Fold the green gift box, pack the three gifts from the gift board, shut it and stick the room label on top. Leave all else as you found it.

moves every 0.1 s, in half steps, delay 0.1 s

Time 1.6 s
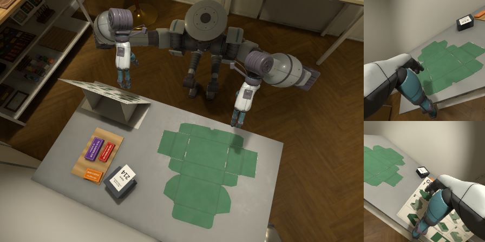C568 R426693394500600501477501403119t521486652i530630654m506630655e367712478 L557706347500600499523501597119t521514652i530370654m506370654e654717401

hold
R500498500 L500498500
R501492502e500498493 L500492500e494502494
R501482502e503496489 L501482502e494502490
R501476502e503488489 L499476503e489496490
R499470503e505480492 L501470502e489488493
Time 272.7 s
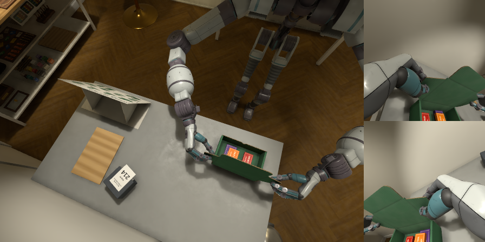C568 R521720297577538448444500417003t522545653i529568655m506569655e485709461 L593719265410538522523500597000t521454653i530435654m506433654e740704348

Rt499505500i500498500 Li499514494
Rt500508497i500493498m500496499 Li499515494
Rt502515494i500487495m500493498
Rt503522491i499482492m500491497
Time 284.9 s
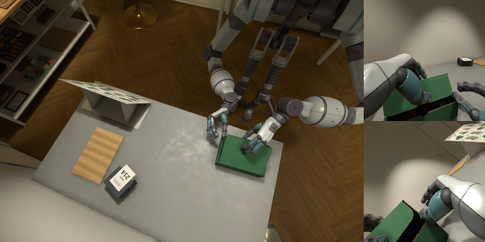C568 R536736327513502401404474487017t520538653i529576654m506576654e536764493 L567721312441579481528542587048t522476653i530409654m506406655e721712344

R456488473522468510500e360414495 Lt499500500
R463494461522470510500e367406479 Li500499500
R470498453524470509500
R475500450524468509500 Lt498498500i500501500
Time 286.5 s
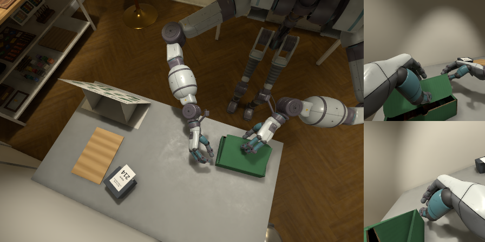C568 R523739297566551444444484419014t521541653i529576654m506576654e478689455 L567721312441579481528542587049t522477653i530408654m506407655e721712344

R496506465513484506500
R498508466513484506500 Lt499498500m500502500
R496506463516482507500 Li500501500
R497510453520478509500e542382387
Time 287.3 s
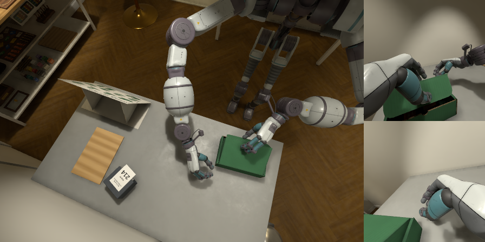C568 R526744279572566477470499404014t521541653i529576654m506576654e492655415 L567721312441579481528542587048t522477653i530409654m505407655e721712344

R560518499504498502500 L499504498496500500500
R543512526 L496516500486498504500t499499500
R524502532 L491524501480496505500t499496500i500501500
R512504523 L493520500486496504500t500493500i500503500m500502499
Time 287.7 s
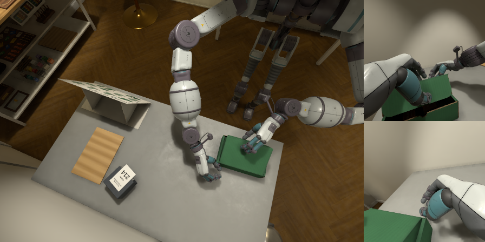C568 R534746282571567479471500404012t521543653i529576654m506576654e493654415 L566724312440576474526549583049t521478653i530408654m506409655e721716347

Rt500496501 L495510499495498503500
Lt501497500i500501500m500501499
Rt500495501 Lt501499500i500499500
L499502498t501500500i500498500
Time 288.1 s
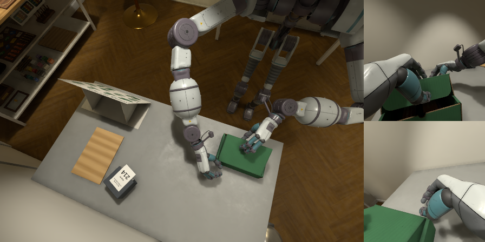C568 R535747283571567479472501404013t521542653i529576654m506576654e492653416 L566725312439575472525551582045t521475653i530410654m506409654e720718347

L497504499498502501500t501501500m500500501
L493510500494510501500
Rt500496500 L490518503490514503500i500499500
Rt500496501 L495528508487510505500e515516517
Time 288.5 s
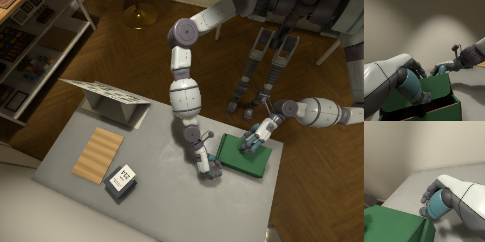C568 R535747283571567479472501404013t521542653i529576654m506576654e492653416 L565726312437573473529554579048t522477653i530408654m506408655e722718348

Rt500495501 L500532512490502503500t499499500
L501524513505496492500
R497494502 L499512514521494481500t500497500m500502499
R481470500 L499506514529492474500t501493499i500502500m500504499
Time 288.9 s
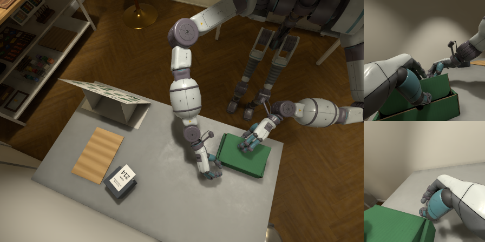C568 R535746283571567479472501404016t521539653i529576654m506576654e492653416 L566730315441577474531551580053t521479653i530408654m506404655e721718348

R466446506498504504500t500494500i500502500m500503500 L500508516530492473500t501491499i500503500m500506499e461460463
R460434531495510515500i500505500m500506500 L500508516529494471500e460458464
R461434556491516524500t500498499 L501506513529496471500e457460467
R457436565489520528500 L498504513529496471500e454464469
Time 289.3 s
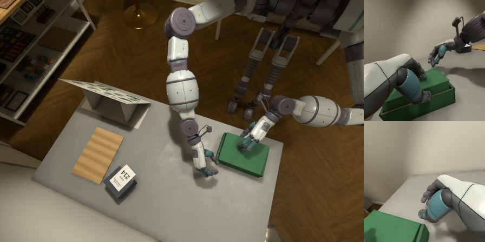C568 R527734288563572472465494406025t521534653i529580654m506581654e487641426 L566732318458590489534527590042t522471653i530411654m506406655e713711341

R449448559491520528500 L499508510528498469500t499505500i500497500m500501499
R434464537491518528500 L497512507528498469500m500501499
R421480517491518528500 L498514501526498473500t499504501
R411496504491520528500 L498518501518500483500
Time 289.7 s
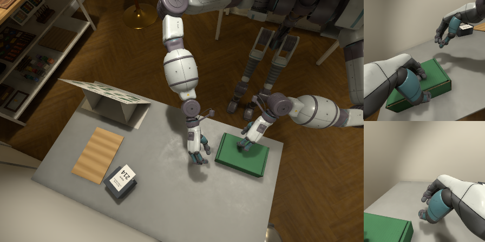C568 R513726297542581459455479413026t521534653i529581654m506581654e481633440 L567734321478597507536502593048t521476653i530408654m506407654e703705336

R412498497490520527500e484524528 L500518500508500490500
R414498496490520527500e478548534 L500510500
R412500497491520528500e479558531 Lm499501502
R408502494490520529500e484554524 L500510500m499501502
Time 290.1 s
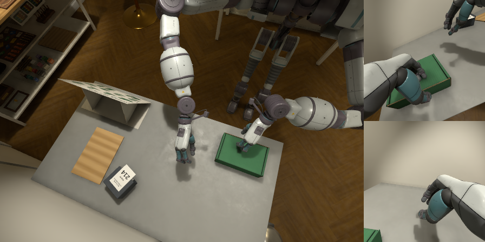C568 R493725296519584449449464422026t521534653i529581654m506582654e477641446 L567736321482598509536498593048t521476653i530408654m506407653e701705336

R410506493490520529500e490542515
R413504491489520528500e494538506
R413500491489520528500e497534499
R411510495490520529500e500532493
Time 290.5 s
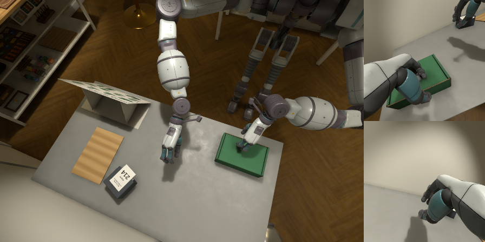C568 R473726295494582443447448432026t521534653i529581654m506582654e476649447 L567736321482598509536498593048t521476654i530408654m506408654e701705336

R412502492488522530500e503530489 Lm499500502
R413506491489522528500e506530483
R412510492490520527500e507534477
R411508490490520529500e510534473
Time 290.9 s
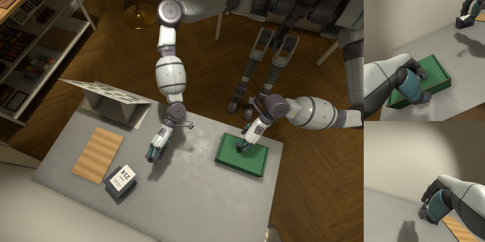C568 R453726294469573440451433444026t521534653i529581654m506582654e477655444 L567735321482598509536498593048t521476654i530408654m506408655e701704336

R413510491490520529500e513536467 L500512500504500500500
R413510491490520529500e516538460
R422506491489518525500e518530464
R457506495495512515500e512522477 Lm500499501
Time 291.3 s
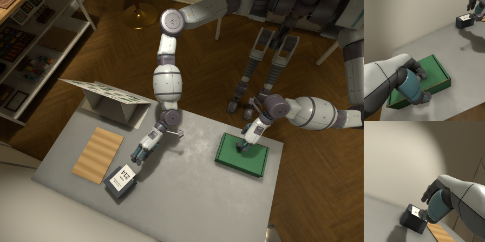C568 R434727293447561440459421456026t521534653i529581654m506582654e480662437 L567735321482598509536498593047t521476654i530408654m505408655e701704336

R486502497e506508490 L503512501
hold
hold
R486536492494504506500 L500496500500514500500t500497500i500502501m500502501
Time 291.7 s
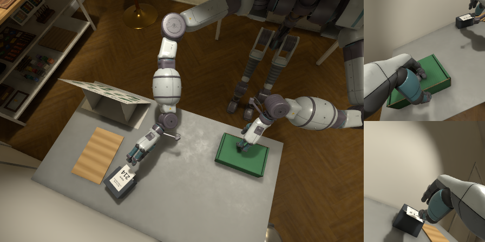C568 R432727293445559441459419457026t521534653i529581654m506582654e480663436 L567735321482598510536498593048t521476654i530408654m506408654e701704336

R470568485490506511500 L499480498499528498500t500493500i500505500m500506500
R463580478490506511500e539572444 L501470486497534499500t500490500i500508500m500510500e523466488
R463556473491506508500e542558442 L503466477496536500500t500495500m500506500
R471532475e535542453 L510476471495536499500t500496500i500505500m500506500
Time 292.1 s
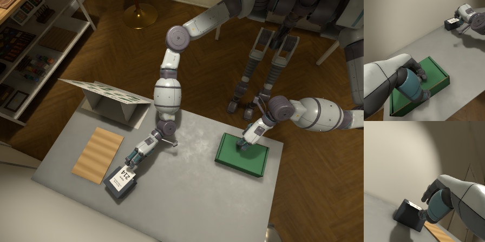C568 R425740288439551440463414464026t521534653i529581654m506582654e487676426 L567731319486599511556499583031t521467654i530415655m506416655e705698334

R475512478e527528463 L516486467495536499500t500500499i500501500m500501500
R474500476 L515492463496536500500t500496499i500502499m500502499
R477502477t500501500i500499500m500499500 L514494461496536500500t500499500i500502500
R484504484t500504500i500496500m500496500 L511496461496536500500i500501500m500502499
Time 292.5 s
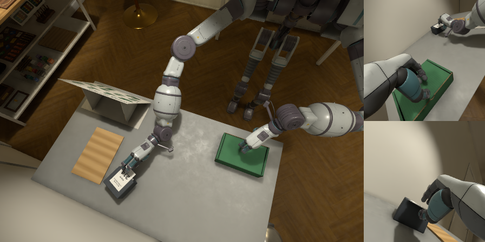C568 R419741283438551440464414465026t521535653i529581654m506581654e493681420 L571729312491599510576500565026t521465653i530418654m506419654e710694333

R494502494498500501500m500496500 L514496461493536500500t500496499i500503499m500503499
Rt500504500i500496500m500495500 L515496463493536500500t501490497i500506498m500504499
Rt500503500i500496500m500496500 L513496464496536500500t500501500i500499500m500499500
Rt500503500i500496500m500496500 L512496462496536500500t500499500i500499500m500499500
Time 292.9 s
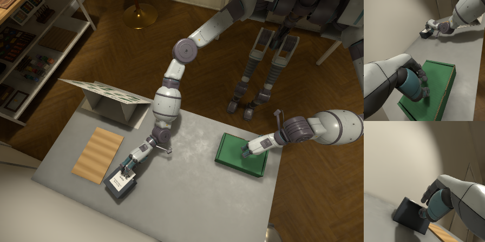C568 R418741283438550440464413465016t522539653i529576654m506576654e493682419 L573728304494600507591502542017t522460651i530422653m506422653e712691333

Rt500503500i500496500m500495500 L512498462495536499500t500497500i500502500m501500500
R499502498t500503500i501496500m500495500 L513498464495536499500t501492498i500505499m500502499e494486494
Rt500503500i501495500m500495500 L513498464495534499500t501493498
Rt500503500i500495500m500495500 L513496464493534497500t499507502i500497502m500498501
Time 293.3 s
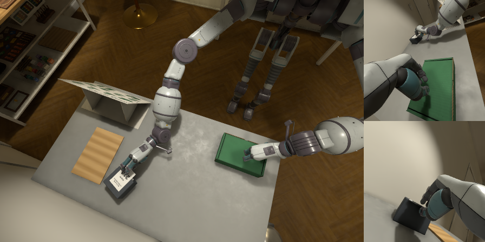C568 R418741282438550440464413465006t522543653i530570655m506570654e493682418 L576727296497600504598502517011t523455651i530424653m506422653e711689332

Rt500503500i500495500m500495500 L513498464493536497500
Rt500503500i500496500 L513498464495536499500
Rt500501500m499500500 L513498467496532498500i500499500
Rt500503499i500498499m500499499 L508498479496520498500
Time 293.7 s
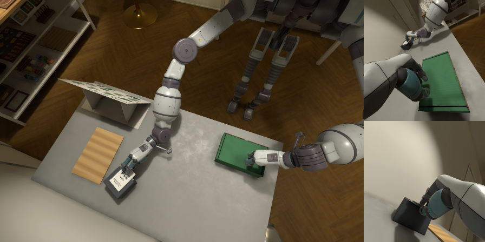C568 R418741283438550440464413465001t522545653i530566655m506566655e493682419 L579727289499600501600501492023t521464653i530420655m506420654e706688331

Rt500508497i499495497m500497498 L502498492499508498500
Rt501511497i499493497m500496498
Rt501509497 L500500500
Rm501496498
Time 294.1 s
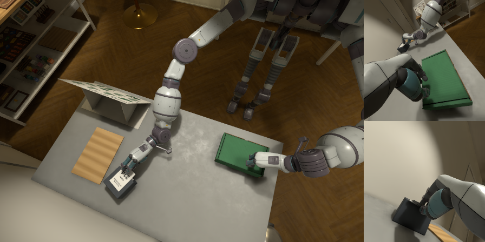C568 R418741282438550440464413466000t522547652i529566654m505566654e494682418 L580726288500600500599500488024t521464653i530420655m506420654e705688330

hold
L500502500
hold
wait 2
R500484500
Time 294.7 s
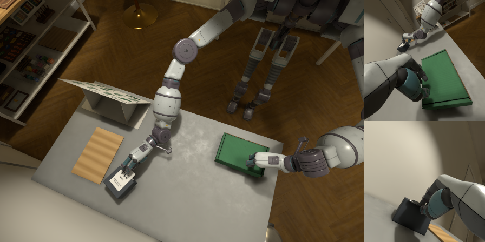C568 R418741282438550439464413466000t522547652i529566654m506566654e494682418 L580727288500600500599500488024t521464653i530420655m506420654e705688331

R499462498
R498440497e482456513
R498426497e480448514
R501408495i500494498e479442519
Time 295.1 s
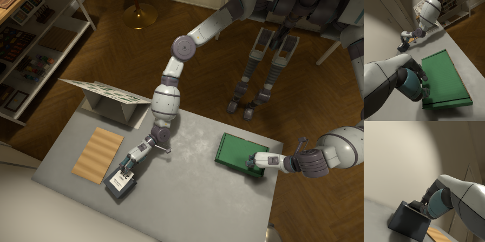C568 R418732282438550440464413466000t522549651i529564654m507563653e490674421 L580727288500600500599500488024t521464653i530420655m506420654e705688330

R510402497t500502500i500496499m499500501e476438526
R543424505500496500500e472442535
R579460516500492500500e469460542
R600484519498492501500t501504499m500499499e474474543
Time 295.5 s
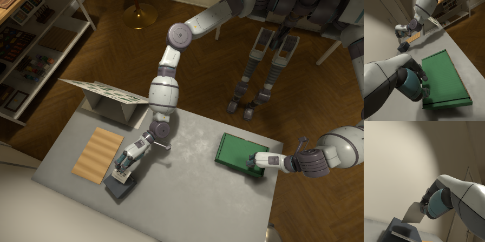C568 R424716282439550439465413465000t521549652i530564654m506564654e485663428 L580727288500600500599500488024t521464653i530420655m506420654e705688331

R604494522497492502500t501505498i500496498e481482535
R607502523498490501500t501506498i500495498e484488528
R607504520498490501500t501506498i500494497m500499499e488490523
R607504523498490501500t501507498m500498499e491494520
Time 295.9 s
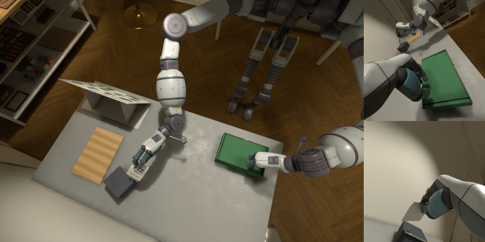C568 R446714287442549434468413464000t521549652i530564654m506563653e481660435 L580727288500600500599500488024t521464653i530420655m506420654e705688331

R607504523498490501500e494496513 L500500500
R607504523498490501500e494498510
R607506523498490501500i499493497m501499500e498502504
R607504523497490502500e500502500
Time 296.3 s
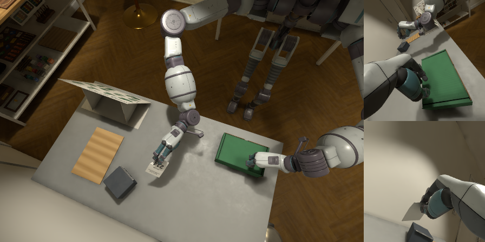C568 R469714291446547430471412463000t522550652i530564654m506562653e480659437 L580727288500600500599500488024t521464653i530420655m506420654e705688331

R606502521497490502500e502502496
R607506523498490501500i500493498m500499500e503506493
R608504522498490501500e506506487
R608504522498490501500e509506483
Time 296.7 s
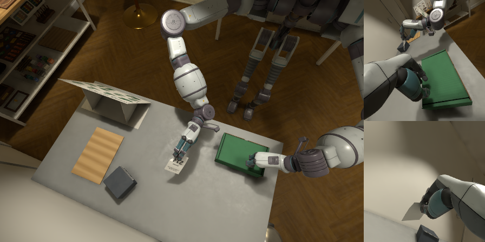C568 R492715296451545426474411463000t521550652i530564654m506563653e480659436 L580727288500600500599500488024t521464653i530420655m506420654e705688331

R607506523498492501500e509506480
R607506523498492501500e512510477
R608506522498490501500e514512473
R606504521498490501500e517510469
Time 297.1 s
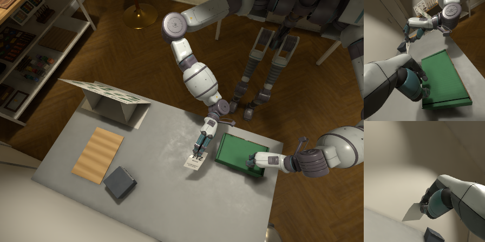C568 R514715301455544422477410462000t521550652i530563654m506562653e483661431 L580727288500600500599500488024t521464653i530420655m506420654e705688331

R607506523498490501500e519512465
R608504522498490501500e523514461
R607502523497492502500e525514460
R607502523497492502500e531516454
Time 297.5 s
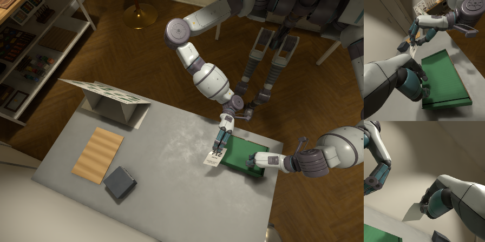C568 R537716305460543419481410462000t521550652i530563654m506562653e487663424 L580727288500600500599500488024t521464653i530420655m506420654e705688330

R607504523498490501500e532518456
R606504521498490501500t502507498i499493497e533520454
R597502519498492501500e535516453
R562504514
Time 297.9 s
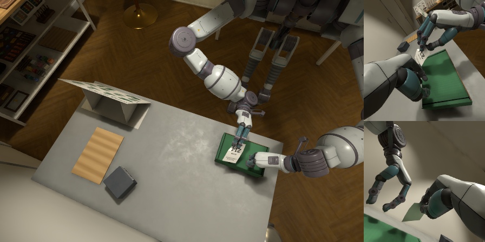C568 R560716309465541416484409462000t521549652i530563654m506562653e494667414 L580727288500600500599500488024t521464653i530420655m506420654e705688331

R524502505500498500500
hold
hold
hold
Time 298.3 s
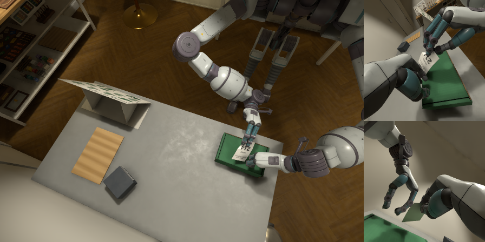C568 R565716311466541415485409462000t521549652i530563654m506562653e495668413 L580727288500600500599500488024t521464653i530420655m506420654e705688331

hold
R500498500
R500496500
hold
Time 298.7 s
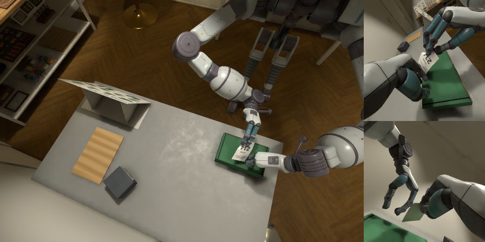C568 R565716311466541415485409462000t521549652i530563654m506562653e495668413 L580727288500600500599500488024t521464653i530420655m506420654e705688331

R500500500
hold
hold
R497506499496506489500
R493514500490512480500
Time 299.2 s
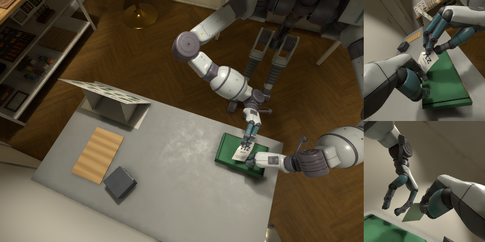C568 R565716311466541415484409462000t521549652i530563654m506562653e495669413 L580727288500600500599500488024t521464653i530420655m506420654e705688331

R493518500490514476500e515546491
R492516498490516476500e517542490
R492516498489516474500e518544491
R490518499489516474500
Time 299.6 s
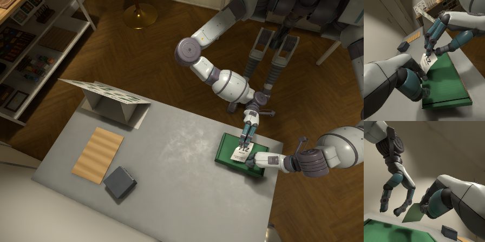C568 R563719310465541416464411472000t521549652i530563654m506562653e498679411 L580727288500600500599500488024t521464653i530420655m506420654e705688331

R492518498488516477500t503507498m500498499e515562502
R492516498489516478500e515572510
R496510500494510485500e510550508
Re503518505
